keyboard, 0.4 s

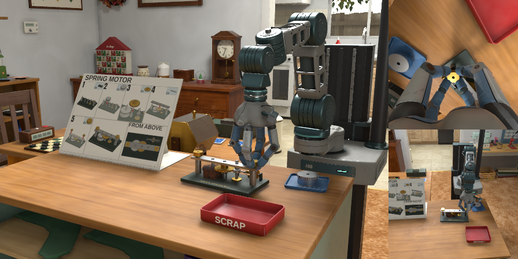R 153 340 1105, -1 100 0, -89 -1 45, 21, tips 0 -20 157, 20 0 157, 0 21 157, -20 0 157. Base. Camera 423, 0 23 97, 100 1 0

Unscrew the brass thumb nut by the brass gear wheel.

> r1 s1 q48 x15
